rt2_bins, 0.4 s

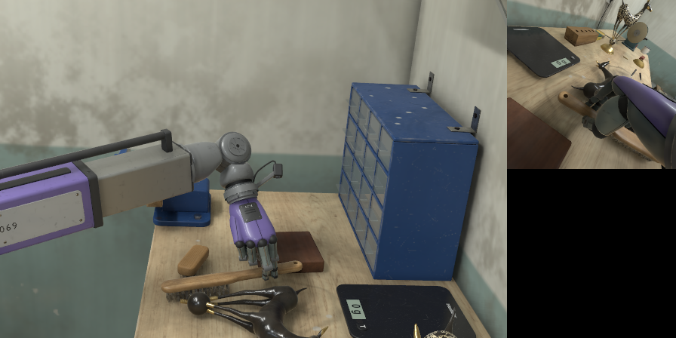R 648 -285 927, 14 -13 -98, -53 -84 3, 15, tips 15 33 121, 23 63 123, 6 62 122, -8 29 64, -17 31 56. Camera -183 -943 1554, 71 60 -37, 67 -74 6

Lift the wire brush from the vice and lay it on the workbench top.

0 130 127 122 133 134 128 255 128 128 128 128 128 128 128 128 128 128 128 128 128 128 128
